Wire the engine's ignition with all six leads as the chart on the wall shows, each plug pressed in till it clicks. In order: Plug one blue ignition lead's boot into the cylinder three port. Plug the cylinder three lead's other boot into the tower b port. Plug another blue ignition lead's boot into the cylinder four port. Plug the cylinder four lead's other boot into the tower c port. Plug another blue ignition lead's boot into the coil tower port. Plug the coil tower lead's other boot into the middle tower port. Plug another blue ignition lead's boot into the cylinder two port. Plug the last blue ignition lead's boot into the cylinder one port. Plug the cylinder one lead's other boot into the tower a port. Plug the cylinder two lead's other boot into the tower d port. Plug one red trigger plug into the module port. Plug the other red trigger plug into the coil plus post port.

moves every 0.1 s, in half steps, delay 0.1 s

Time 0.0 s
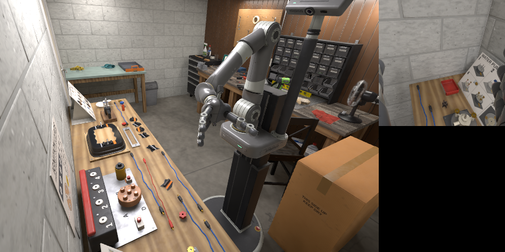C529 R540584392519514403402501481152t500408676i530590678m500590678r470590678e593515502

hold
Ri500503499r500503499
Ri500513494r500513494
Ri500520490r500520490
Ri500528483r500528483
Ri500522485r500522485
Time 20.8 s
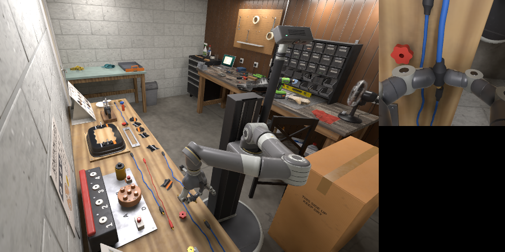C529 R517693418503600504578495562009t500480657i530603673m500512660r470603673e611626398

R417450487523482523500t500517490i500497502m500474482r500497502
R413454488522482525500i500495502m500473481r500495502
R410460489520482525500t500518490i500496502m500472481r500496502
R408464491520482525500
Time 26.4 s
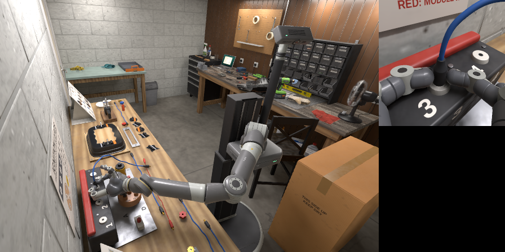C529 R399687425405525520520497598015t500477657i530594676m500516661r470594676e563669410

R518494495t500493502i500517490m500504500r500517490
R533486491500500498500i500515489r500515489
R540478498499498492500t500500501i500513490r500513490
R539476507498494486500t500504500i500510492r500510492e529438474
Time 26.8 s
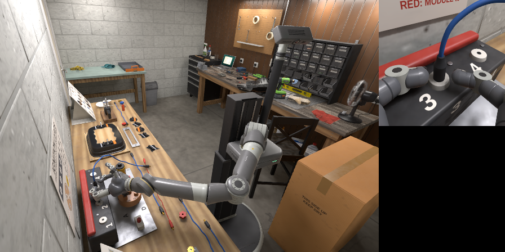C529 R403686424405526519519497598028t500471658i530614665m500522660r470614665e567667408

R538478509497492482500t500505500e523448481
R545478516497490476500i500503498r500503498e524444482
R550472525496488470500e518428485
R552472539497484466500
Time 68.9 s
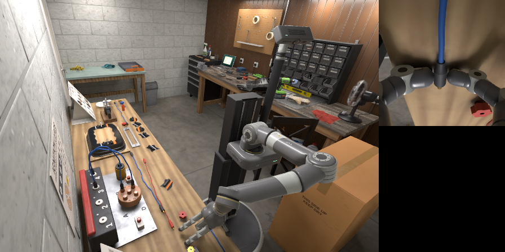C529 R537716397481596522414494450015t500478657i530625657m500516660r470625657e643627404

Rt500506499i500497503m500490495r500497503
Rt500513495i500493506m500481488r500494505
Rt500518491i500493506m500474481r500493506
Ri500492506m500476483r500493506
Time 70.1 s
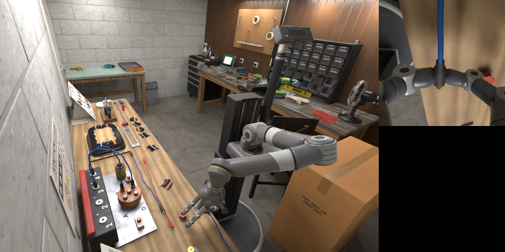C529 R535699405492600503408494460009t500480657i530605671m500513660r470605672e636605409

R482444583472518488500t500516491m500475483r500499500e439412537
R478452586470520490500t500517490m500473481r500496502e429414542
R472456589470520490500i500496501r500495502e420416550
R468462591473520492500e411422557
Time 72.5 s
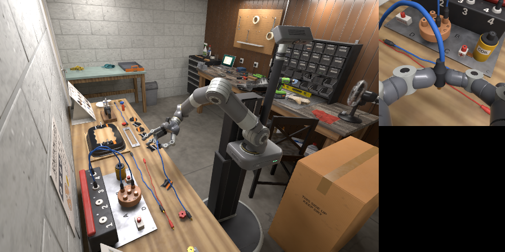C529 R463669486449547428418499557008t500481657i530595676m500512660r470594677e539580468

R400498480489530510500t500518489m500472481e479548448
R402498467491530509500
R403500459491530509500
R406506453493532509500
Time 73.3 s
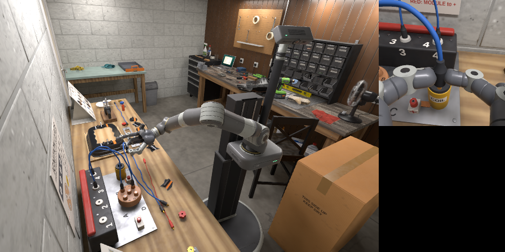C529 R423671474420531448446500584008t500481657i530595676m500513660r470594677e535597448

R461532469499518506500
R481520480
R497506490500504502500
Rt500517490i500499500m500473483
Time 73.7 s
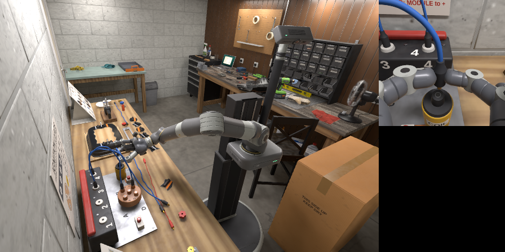C529 R413678468414527458456500590008t500481657i530595676m500513660r470594677e535604442

R502500498500502500500t500514492i500496501m500478487r500497501
R500500498t500511494i500494502m500483491r500495502
Rt500509495i500497501m500486493r500497501
Ri500501500r500500499
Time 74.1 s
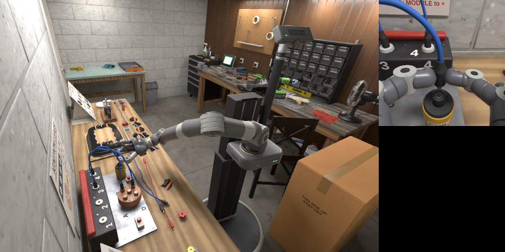C529 R413678468413527459457500590009t500481657i530591677m500513661r470592677e535604441

Ri500503499r500502499
hold
hold
Ri500502499r500502499
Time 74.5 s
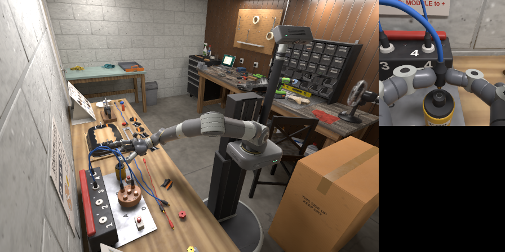C529 R413677467413527459457500590009t500481657i530592677m500513661r470593677e535604441

hold
hold
R502510502498500502500
R503518504497500505500
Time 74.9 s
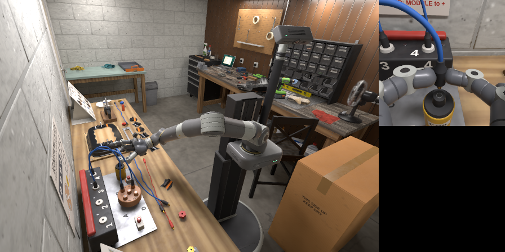C529 R414677468413527459457500590009t500481657i530594676m500513661r470594676e535604441

R503520504496500503500t500510495m500484491
R502516502t500509495m500485492
R500512500
R500510498
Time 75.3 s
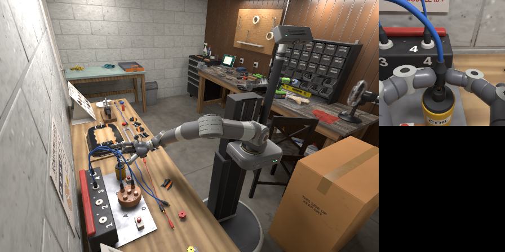C529 R414681468413525458457501590009t500481657i530594676m500513661r470594676e533608441

R500514498
R500518500
R500524500t500510495m500484491
R498526500t500512494m500481489
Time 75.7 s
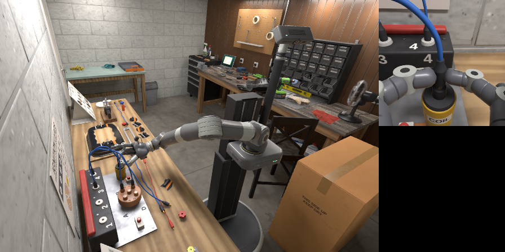C529 R414684468413525458457501590009t500481657i530594676m500513661r470594676e532609441

R498530500t500514493m500478487
R498534498t500515491m500476484
Rt500516491m500473481
R498526498t500518490m500471479
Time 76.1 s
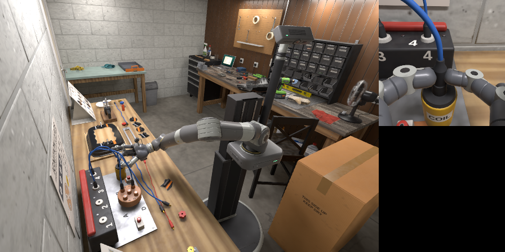C529 R414686468412524458457502590008t500481657i530594676m500513660r470594676e531612441

hold
hold
R498512498t500509495m500484491
R498502498t500499500m500499500
R498500498t500498500m500501500
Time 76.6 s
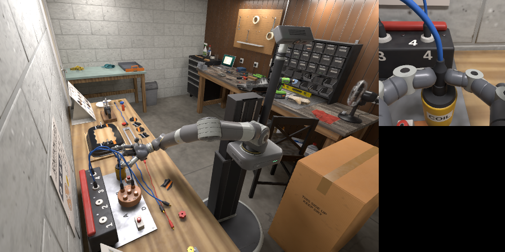C529 R414686468413525458457502590009t500481657i530594676m500513660r470594676e532611441

R498500498t500497500m500502500
Rt500497500m500503500
Rt500494501i500509496m500509500r500509496
Rt500493501i500516491m500509499r500519490
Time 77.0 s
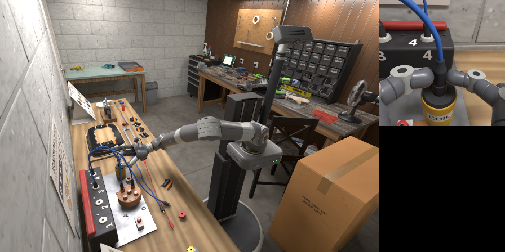C529 R414686468413525458457501590015t500477657i530594676m500516661r470595676e532610441

R502498502t500497501i500521488m500506500r500520489
R518492510t500501501i500519487m500502500r500517488
R533486516t500503500i500515490m500499500r500512491
R546476514507504489500i500509493m500499500r500509493
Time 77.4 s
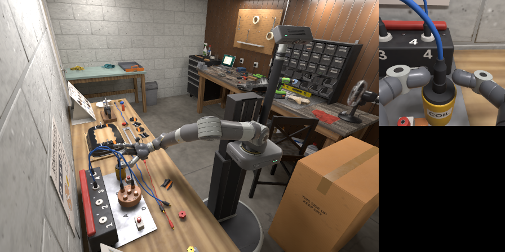C529 R417684470413525458457501590025t500474658i530619661m500523660r470619662e533608441

R556470508511508478500i500505496r500506495
R563464501514512474500
R564470497516514469500i500504496r500502498e585418476
R565476487514514468500
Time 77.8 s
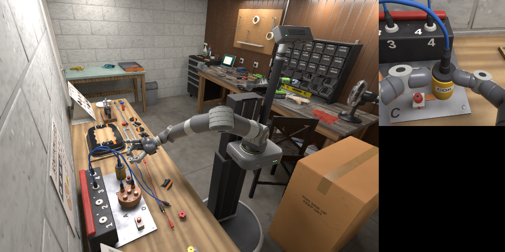C529 R429678470415541467464500593023t500476657i530621660m500522660r470623659e543596438

R564480479514514468500
R561484473514514468500i500503497
R558488468514516470500
R552492466512516472500r500503497
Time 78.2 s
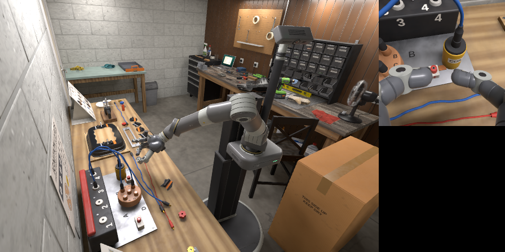C529 R443675466425563480474499596023t500476658i530621660m500522660r470623659e562580435

R546496467509514477500i500503497e553448531
R540498470507512479500e542460526
R536500469507512479500e539492488
R537502464507512479500i500503497e541528446
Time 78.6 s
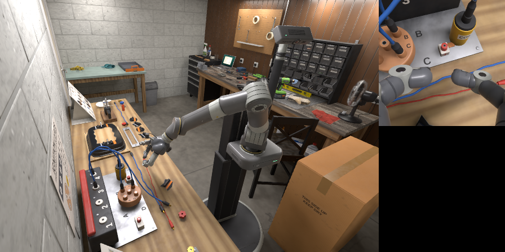C529 R453675459435576491483497599023t500476658i530620661m500522660r470622659e576569439

R539504460509512477500e541552421
R546506455508516473500i500503497e540556424
R552508450508520471500i500503497e537556434
R553514448508520471500i500503497e528558441
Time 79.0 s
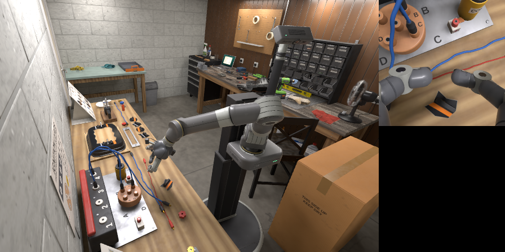C529 R463676450450586502493494600023t500476658i530618663m500522660r470622659e584577426

R553518448506520469500i500503497e517556451
R551520448504520469500e505548463
R547524449504520469500i500505496e494540473
R545530449504522469500
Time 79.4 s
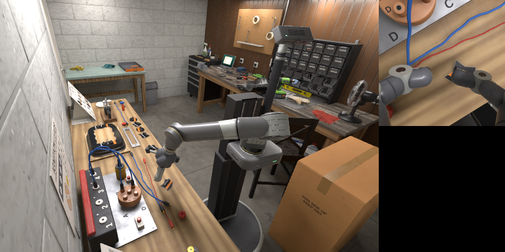C529 R475680440470595511507491599023t500476658i530616665m500522660r470622659e589588415

R544536451501522467500
R540540456499520468500i500505496
R535548461498520470500i500504496
R527558466498520470500
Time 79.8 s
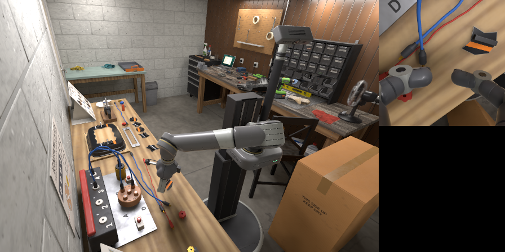C529 R485688430494599515520487597023t500476658i530621660m500522660r470622659e585595412

R520562473496520470500i500504496
R516560482496518474500
R510548488495514480500
R505526493497508490500
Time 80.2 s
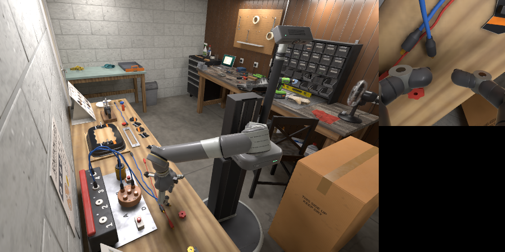C529 R490701424516598512531483594023t500476658i530621660m500522660r470622659e574603411

hold
hold
hold
R506512499500490500500t500497500m500502500
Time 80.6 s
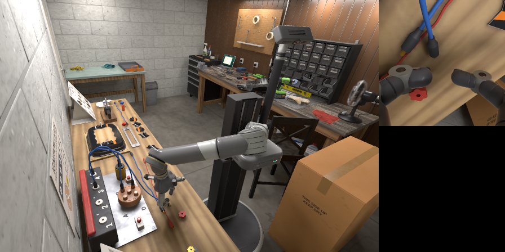C529 R490703424518598511533483593023t500476658i530621660m500522660r470622659e571605412

R514524496500480502500
R518528495501478504500i500505496m500502500
R515528494501478504500t500499500
R512532496i500503497
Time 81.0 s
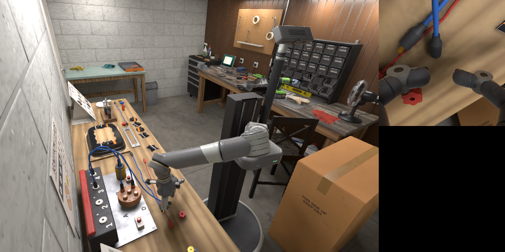C529 R493708423515598513520484597027t500473658i530623658m500524660r470622659e574605410

R506536497500496502500
R500528500
R496516503
R486506504
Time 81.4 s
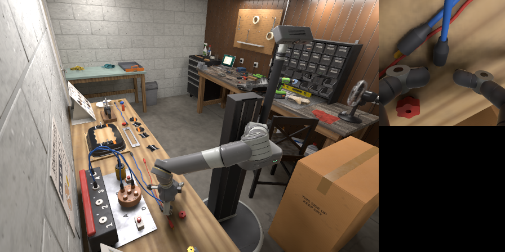C529 R493715423514598514517484597028t500473658i530625657m500524660r470622659e575609408

R476502503
R472502504
R477502505
R484502502
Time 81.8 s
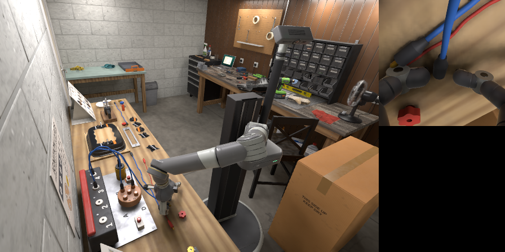C529 R488715424514598514516483597028t500473658i530625657m500524660r470622659e571610409

R490502501
R496502501
hold
hold
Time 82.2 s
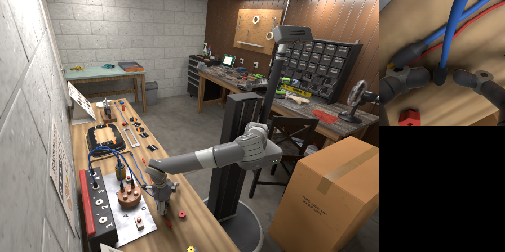C529 R487715424514598514516484597028t500473658i530625657m500524660r470622659e569611410

Rt500505501m500496500r500502498
Rt500505500m500495500
Rt500505500m500495500
Rt500504500m500495500r500503497
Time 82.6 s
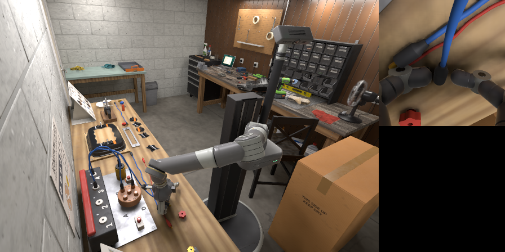C529 R487715424514598514516484597021t500476658i530625657m500521660r470621660e569611410

Rm500495500
Rt500504500m500495500
Rm500495500
Rt500503498i500499501m500494497r500503497
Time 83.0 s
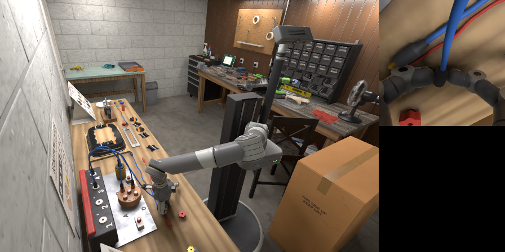C529 R487715424514598514517484597014t500479659i530625657m500516661r470621660e569611410

Rt500511494i500494505m500483490r500500499
Rt500517489i500493506m500474482r500497503
R500498500t500519489i500493506m500472481r500494505
R498480498501504506500i500492506r500494505
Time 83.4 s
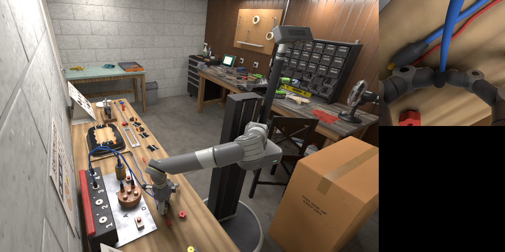C529 R487715424514598514517484597010t500480657i530620661m500513659r470617664e569611410

R493460497502508514500i500492506r500493505
R489444495505510520500i500492506r500494504
R483434494505512523500i500492505r500496503
R477430493508516527500i500492505r500495503e552496485
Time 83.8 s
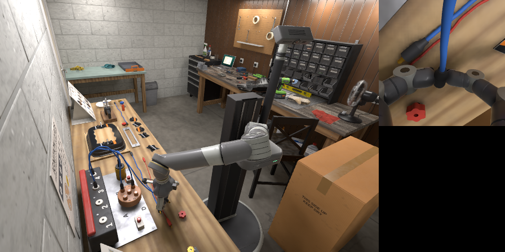C529 R484706423503599516524484596010t500481657i530611668m500514659r470609669e575608409

R473432494510518529500i500492505e550510481
R469438492510518529500i500492504r500498501e540522480
R464444491510518529500r500497501
R460450491512518529500
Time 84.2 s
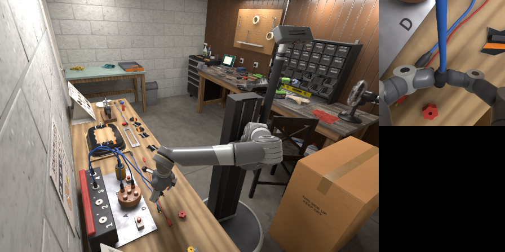C529 R476690422483596524543485589010t500481657i530599674m500514659r470605672e586611404

R456454492512518529500i500496502r500496502
R452460493514518526500i500496502r500494503
R451466495516518526500
R449470495516518526500
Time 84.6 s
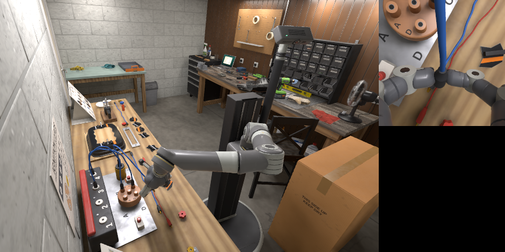C529 R467681420470589535556486582010t500481657i530596676m500514659r470600674e587618402

R447474497516518526500r500497501
R444480502516518526500
R444488502516518526500r500497501
R444498506518518526500
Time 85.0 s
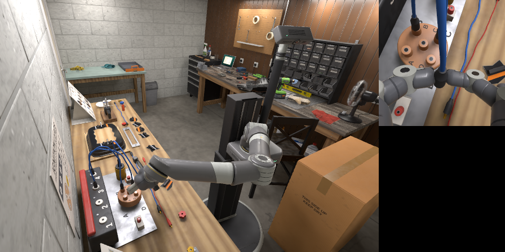C529 R455676420461577551570489571010t500481657i530595676m500514659r470596676e581630401

R447510512519518523500
R450524517521518521500
R455534523521518521500
R463540525519516518500
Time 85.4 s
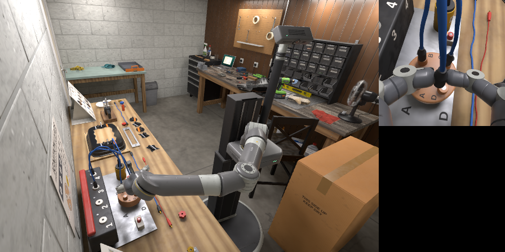C529 R444679424458560567581492558010t500481657i530595676m500514659r470594676e569644404

R473538524516514514500
R486524516511508508500
hold
hold
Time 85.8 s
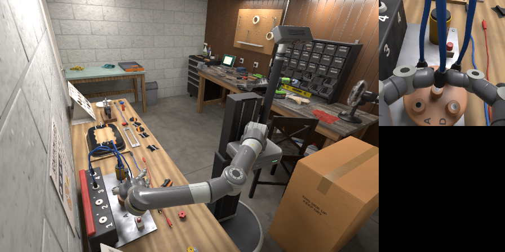C529 R439685428459549577586493550010t500481657i530595676m500514659r470594676e560655409

R500500500
hold
R500500500
hold
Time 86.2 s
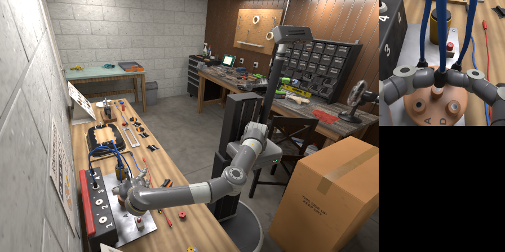C529 R439685428459549577586493550010t500481657i530595676m500514659r470594676e560655409

hold
R497506505492500497500
R495512507488500498500
R497514507492500499500
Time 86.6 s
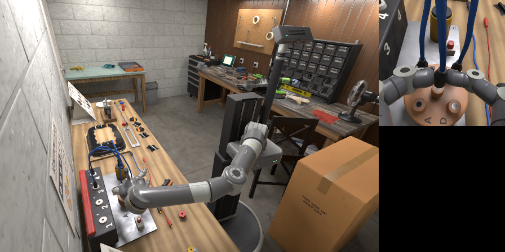C529 R438686428460553575586494551010t500481657i530595676m500514659r470594676e560654409

R500516500
R500514500
R500512500
R500510502
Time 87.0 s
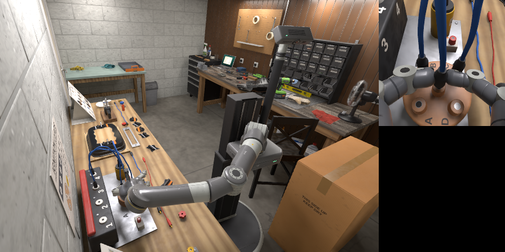C529 R438689429459554574586495551010t500481657i530595676m500514659r470594676e560654409

R500510500
R500512500
R500518500
R500524500
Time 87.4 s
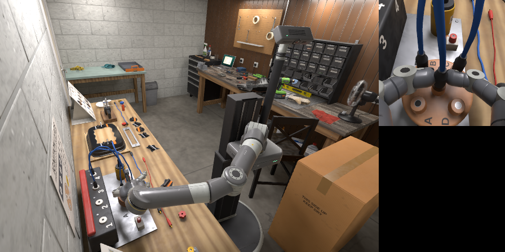C529 R438692429459554574586495551010t500481657i530595676m500514659r470594676e560656409

R500526500
R500530500
R500532500
R500526500
